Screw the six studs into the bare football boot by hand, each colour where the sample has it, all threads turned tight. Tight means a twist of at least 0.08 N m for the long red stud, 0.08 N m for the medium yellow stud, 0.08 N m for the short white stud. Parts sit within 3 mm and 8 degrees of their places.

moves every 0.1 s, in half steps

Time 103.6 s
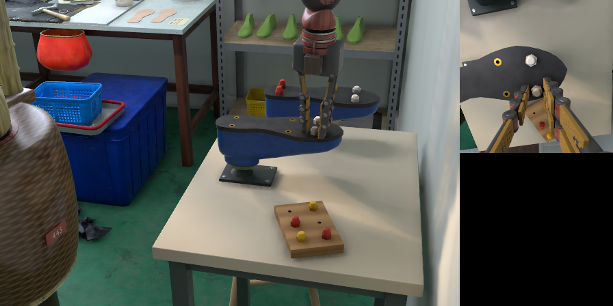C528 R539633526500600500596500474025e451504514

R496496498500386500500
R497496499500386500500
R497496499500384500500
R497496499500384500500
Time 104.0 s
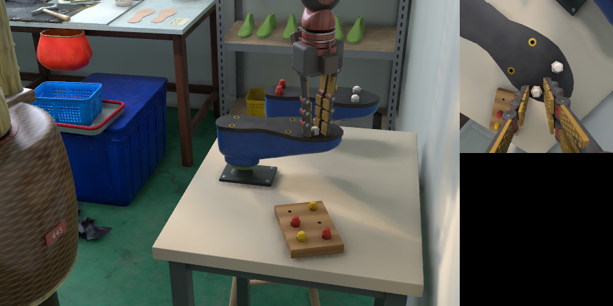C528 R538633526500600500584500554025e451504514

R497496499500386500500
R496496498500386500500
R496496498500386500500
R496496498500384500500
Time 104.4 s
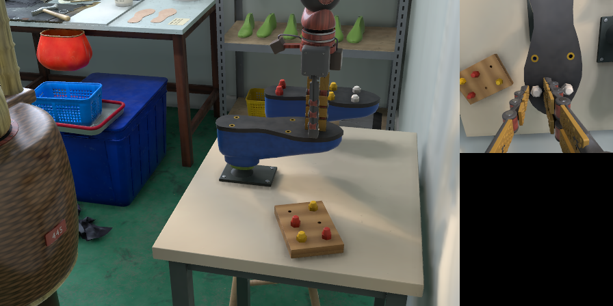C528 R538633526501600500517500599025e451504514

R497498499500384500500
R497498499500386500500
R497498499500386500500
R497496499500386500500
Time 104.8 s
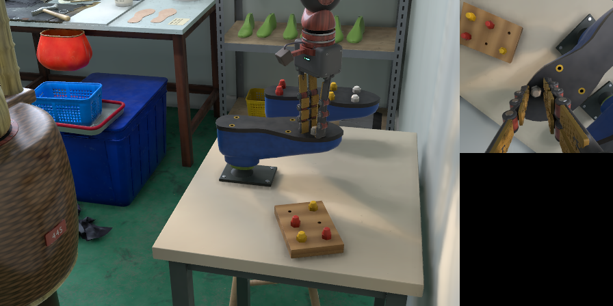C528 R538633526500600500438500578025e451505513

R497496499500386500500
R496496498500392500500
R496496498500430500500
hold
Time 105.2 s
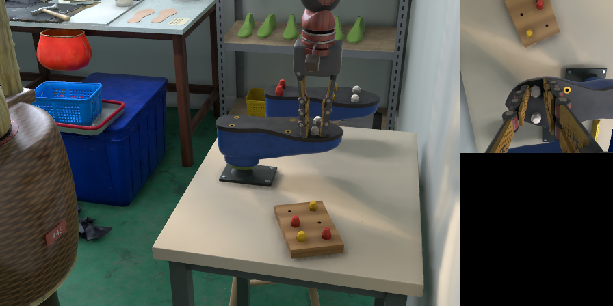C528 R538633526500600500402500519025e451505513

hold
hold
R497496499500500500475
hold
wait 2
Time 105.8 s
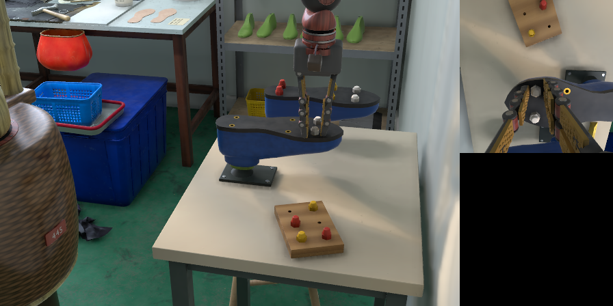C528 R538633526500600500401500517023e451505513

hold
hold
hold
hold
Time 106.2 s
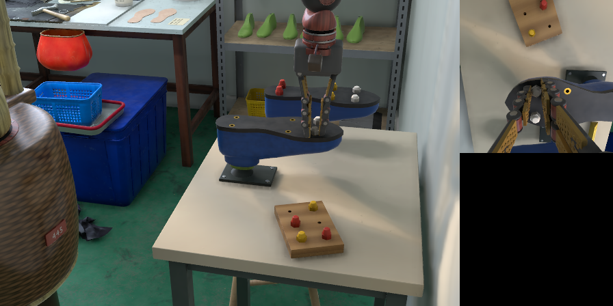C528 R539633526500600500401500517016e451505513

R496496500500526500500
R496496500500570500500
R496496500500602500500
R496496500500614500500
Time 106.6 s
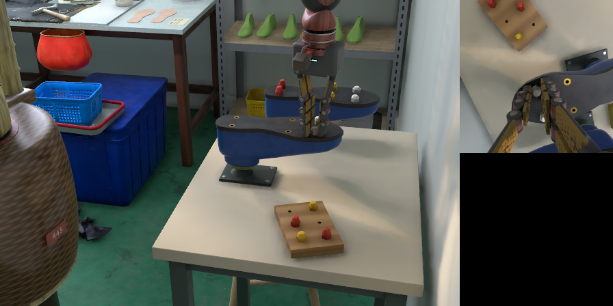C528 R539633526500600500417500556016e451505514

R496496500500616500500
R496496500500616500500
R496496500500616500500
R496496500500616500500
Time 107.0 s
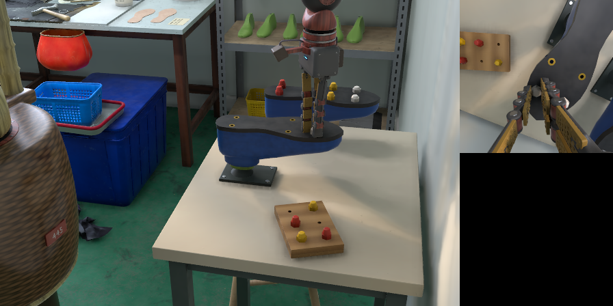C528 R539633526500600500486500599016e451505514

R496496500500616500500
R496496500500616500500
R496496500499616498500
R496496500499618498500
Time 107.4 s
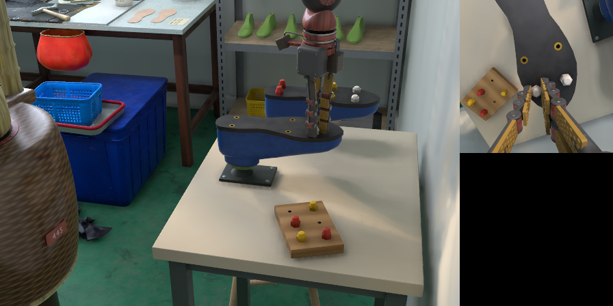C528 R539633526500600500564500577016e451505514

R496496500500618500500
R497496499500616500500
R497496499500616500500
R497496499500616500500
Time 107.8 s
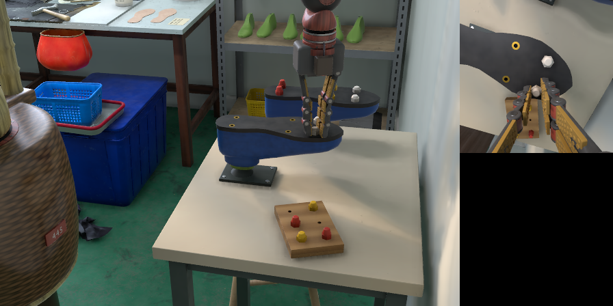C528 R539633526500600500600500503016e451505514

R497496499500616500500
R497496499500614500500
R497496499499614498500
R497496499499614498500
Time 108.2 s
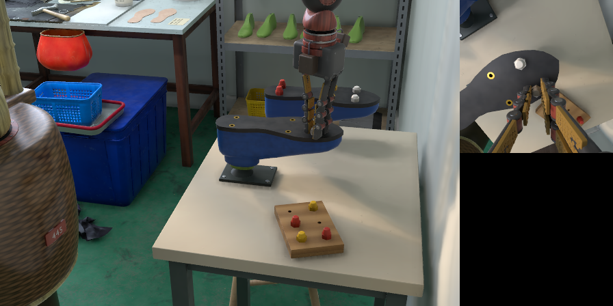C528 R539633526500600500569500428016e451505514

R497496499502590499500
R497496499502546499500
hold
hold
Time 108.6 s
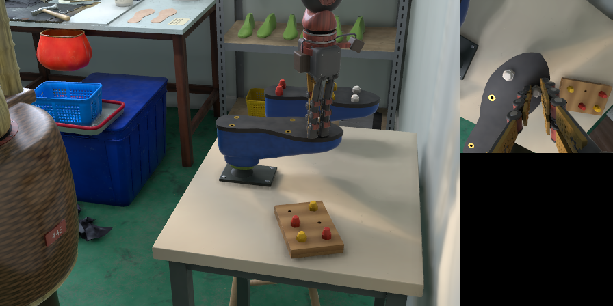C528 R539633526500600500534500406016e451505513

R497496499499500498510
R497496499499500498509
Re518502503
Re518502503
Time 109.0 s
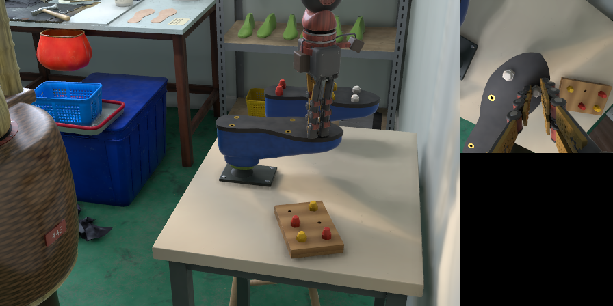C528 R539633526500600500534500406016e451505514

hold
R497496499
R497498499500492500500
R497498499500454500500
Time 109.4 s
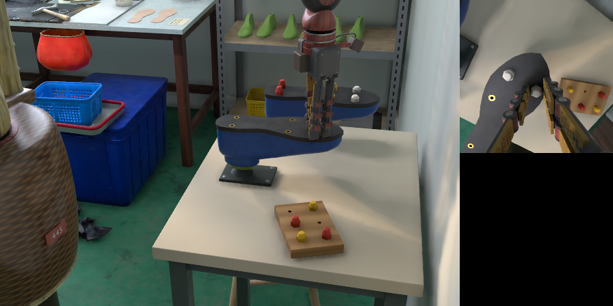C528 R539633526500600500536500407025e452505514

R496498500500412500500
R495498499500390500500
R495498499500384500500
R496498498500384500500
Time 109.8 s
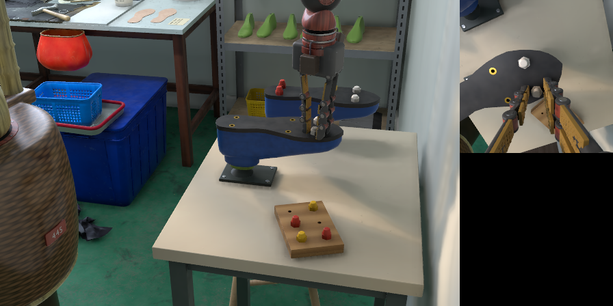C528 R539633526500600500589500454025e451505514

R496498498500386500500
R498498497500386500500
R498498497500384500500
R496498498500384500500
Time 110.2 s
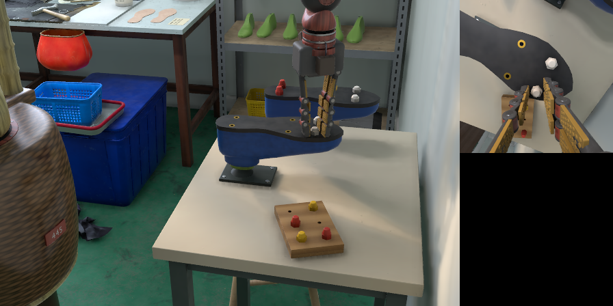C528 R539633526500600500594500535025e451505513

R497498499500386500500
R497498499500386500500
R497498499500384500500
R496498498500384500500
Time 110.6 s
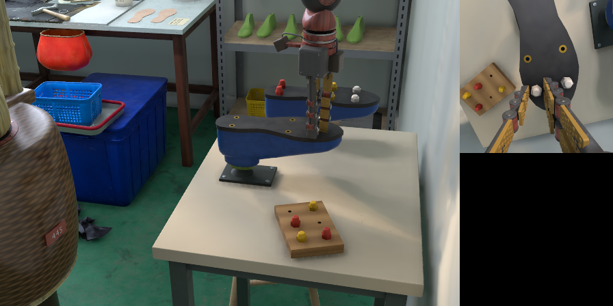C528 R539633526500600500537500593025e451505513

R496498498500384500500
R495498499500386500500
R497496499500386500500
R498498501500384500500
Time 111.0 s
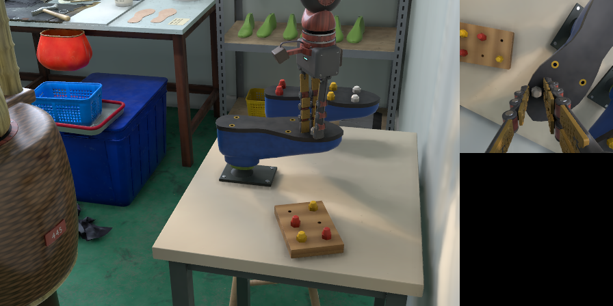C528 R538633526500600500456500590025e451505513

R500498500500384500500
R497498499500386500500
R497498499500392500500
R496498500500430500500
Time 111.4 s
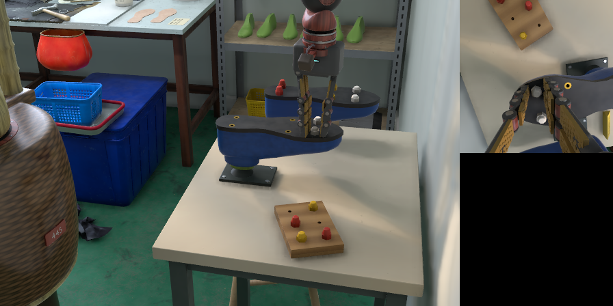C528 R539633526500600500404500528025e451505514

hold
R497498499
Re513502502
hold
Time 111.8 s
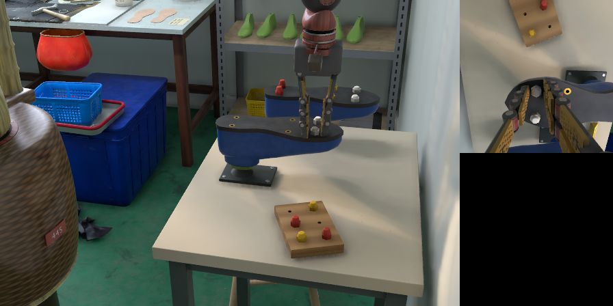C528 R539633526500600500401500517025e452505514

hold
R497498499500500500490
R497498499500500500490
R497498499500500500490
hold
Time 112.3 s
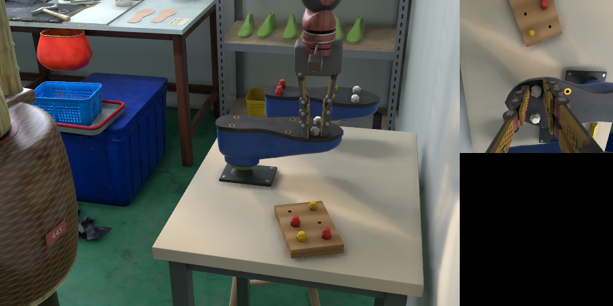C528 R539633526500600500401500517021e452505514

hold
R496496498500502500482
hold
hold
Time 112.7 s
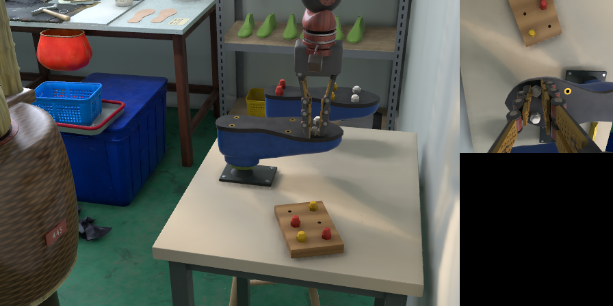C528 R539633526500600500402500517016e452505514

R496496498500508500500
R497496499500546500500
R497496499500588500500
R496496498500610500500
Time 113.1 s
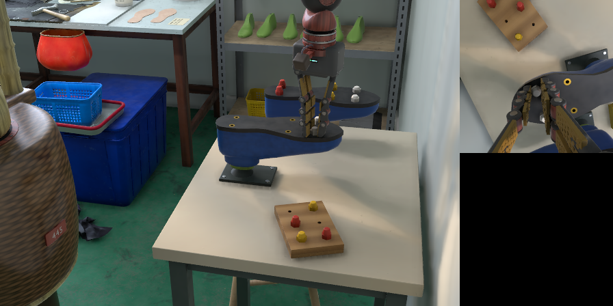C528 R539633526500600500417500556016e452505514

R496496498500616500500
R496496498500616500500
R496496498500616500500
R496496498500616500500
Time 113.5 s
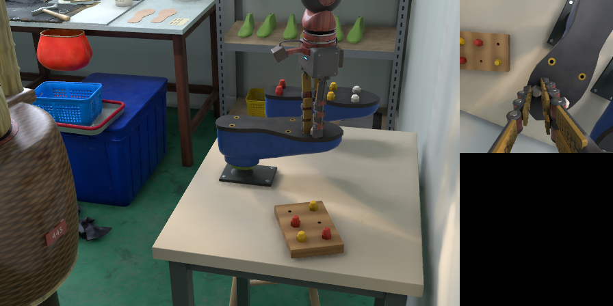C528 R539633526500600500486500599016e452505513

R496496498500616500500
R497496499500616500500
R497496499500616500500
R497496499500616500500
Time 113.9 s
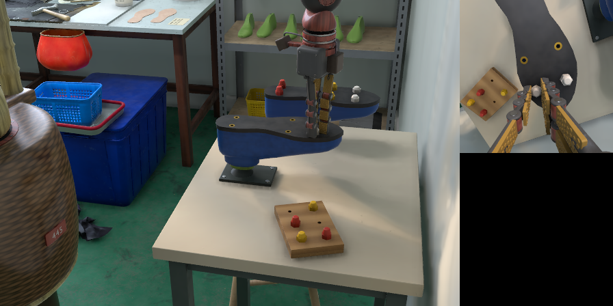C528 R539633526500600500564500577016e452505513

R497496499500616500500
R497496499500616500500
R497496499500618500500
R497496499500618500500
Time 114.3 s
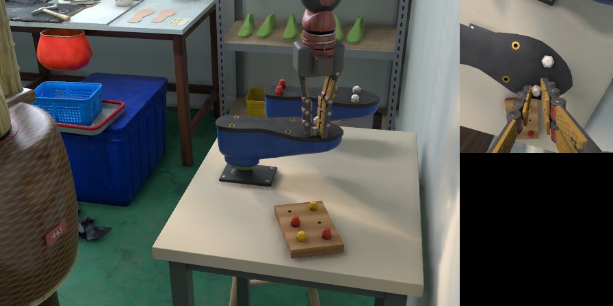C528 R539633526500600500600500503016e452505513

R497496499500616500500
R497496499500614500500
R497496499500616500500
R497496499500616500500
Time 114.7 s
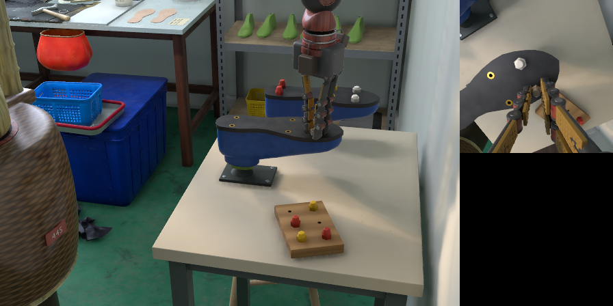C528 R539633526500600500569500428016e451505513

R497496499500608500500
R497496499500570500500
R497496499500528500500
hold
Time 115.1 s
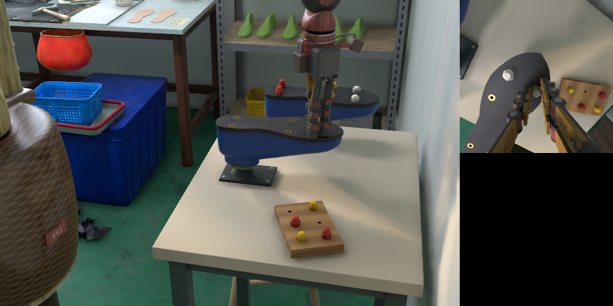C528 R539633526500600500535500406016e451505513

hold
R497496499500502500510
R497496499500502500509
R497496499500500500500
hold
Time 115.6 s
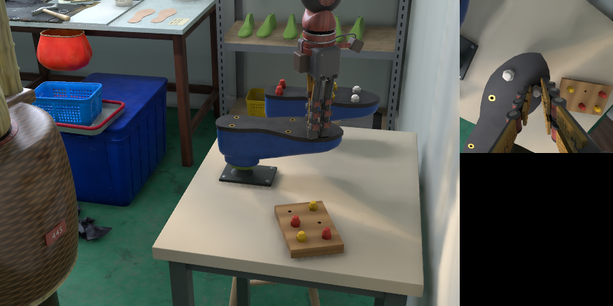C528 R539633526500600500534500406020e451505513

hold
hold
R496496498500492500500
R497496499500456500500
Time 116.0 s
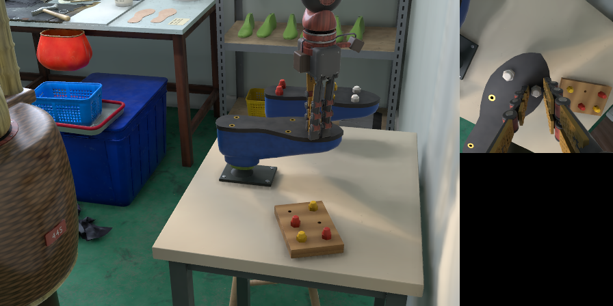C528 R539633526500600500537500407025e451505513

R497498499500416500500
R497498499500394500500
R495498499500390500500
R495498499500390500500
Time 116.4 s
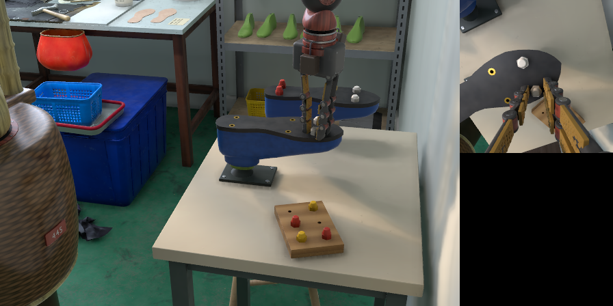C528 R539633526500600500587500451025e451505514

R497498499500388500500
R497498499500388500500
R497498499500390500500
R496498498500390500500
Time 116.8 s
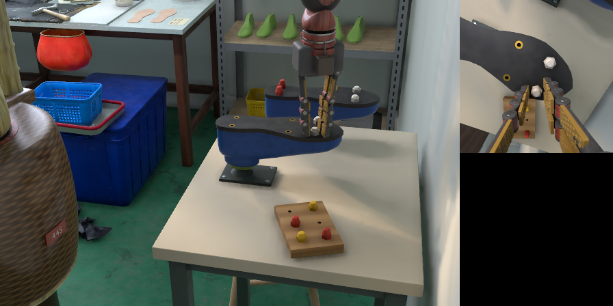C528 R539633526500600500596500529025e451505514

R498498497500388500500
R496498498500388500500
R497498499500390500500
R497498499500390500500
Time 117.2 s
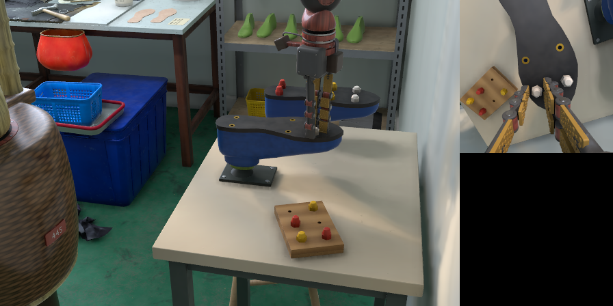C528 R538633526500600500545500589025e451505513

R499498498500390500500
R497498499500390500500
R497498499500388500500
R497498499500388500500
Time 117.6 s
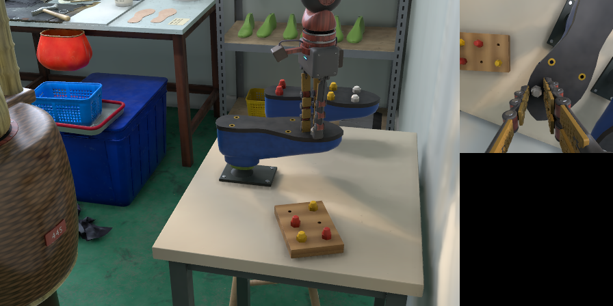C528 R538633526500600500466500594025e451505513

R497498499500390500500
R497498499500390500500
R497498499500390500500
R497498499500388500500
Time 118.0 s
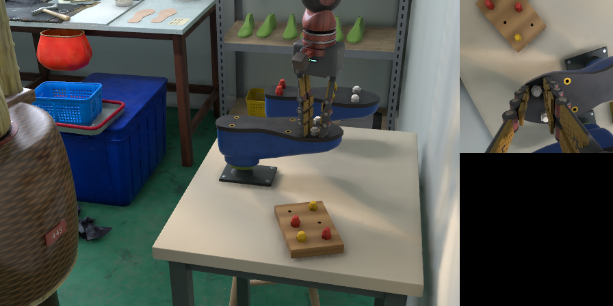C528 R539633526500600500409500541025e451505513

R497498499500388500500
R496498500500390500500
R496498500500390500500
R496498500500390500500
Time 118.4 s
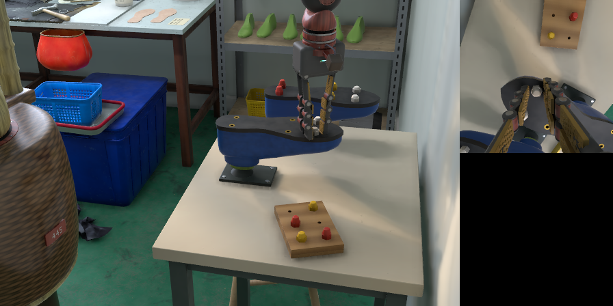C528 R539633526500600500407500463025e451505514

R496498498500396500500
R496498498500434500500
R496498498500474500500
hold
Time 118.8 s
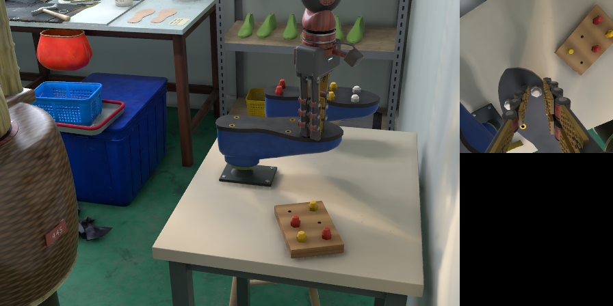C528 R539633526500600500436500423025e451505513

hold
R497498499500502500490
R497498499500502500490
R497498499500500500490
hold
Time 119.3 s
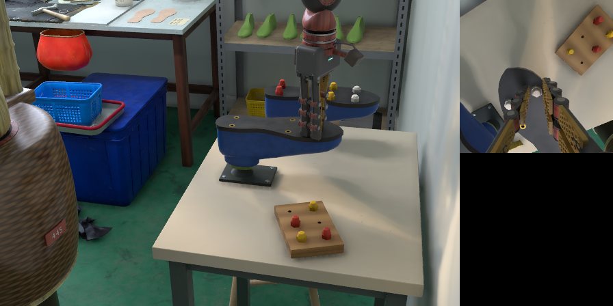C528 R539633526500600500437500423019e451505513

R496496498500500500481
hold
hold
hold
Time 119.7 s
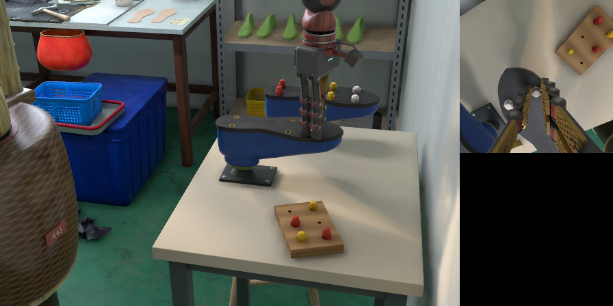C528 R539633526500600500437500423016e451505513

R497496499500508500500
R497496499500548500500
R497496499500590500500
R497496499500610500500
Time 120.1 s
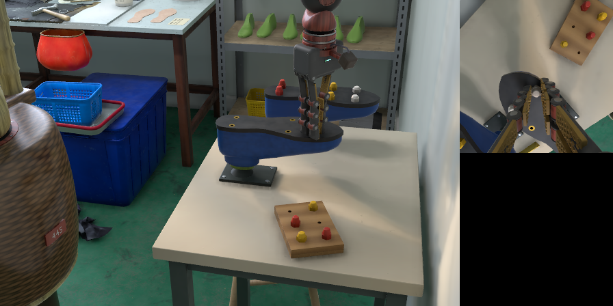C528 R539633526500600500415500447016e451505513

R497496499500614500500
R497496499500614500500
R497496499500616500500
R497496499500616500500
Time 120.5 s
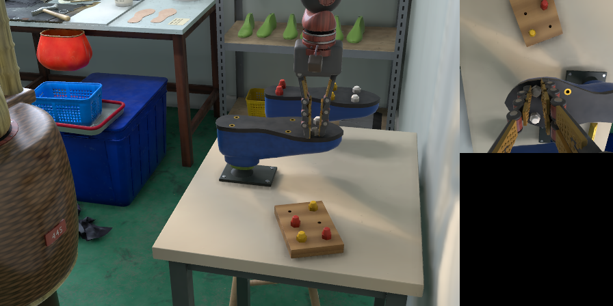C528 R539633526500600500404500526016e451505513

R497496499500616500500
R497496499500616500500
R497496499500616500500
R497496499500616500500
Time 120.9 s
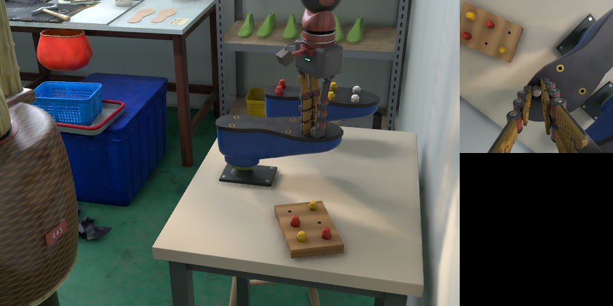C528 R539633526500600500455500589016e451505513

R497496499500616500500
R497496499500616500500
R497496499500616500500
R497496499500616500500
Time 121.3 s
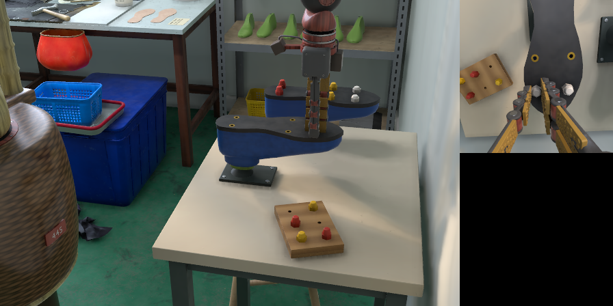C528 R539633526500600500536500593016e451505513

R497496499500614500500
R497496499500616500500
R497496499500616500500
R497496499500616500500
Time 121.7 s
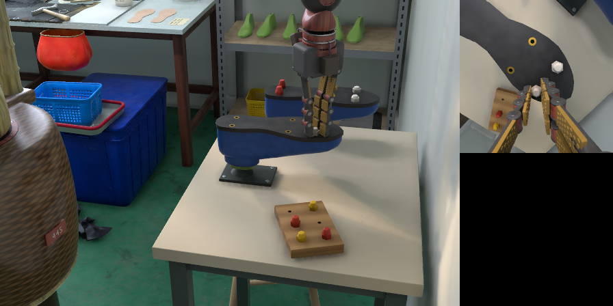C528 R539633526500600500593500536016e451506513

R497496499500614500500
R497496499500616500500
R497496499500612500500
R497496499500596500500
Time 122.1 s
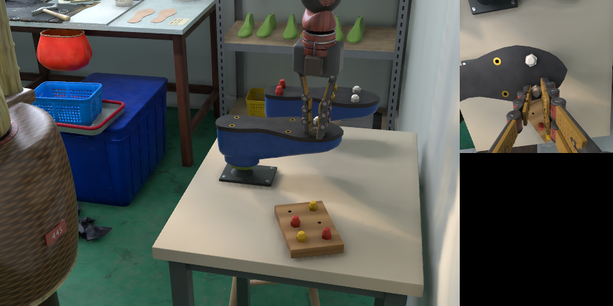C528 R539633526500600500590500456016e451506513

R497496499500580500500
R497496499500572500500
R496496498500566500500
R499496498500542500500
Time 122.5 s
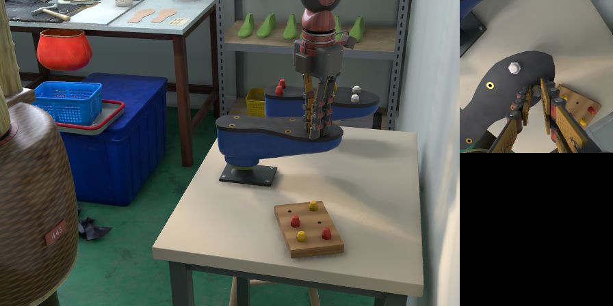C528 R538633526500600500556500417016e451506513

Re515496502
Re515496502
Re514498503
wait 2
R499496498499500498513
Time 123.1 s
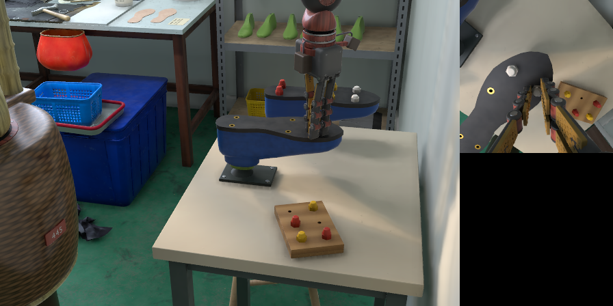C528 R539633526500600500550500413016e451505513

hold
hold
R498496497500500500500
hold
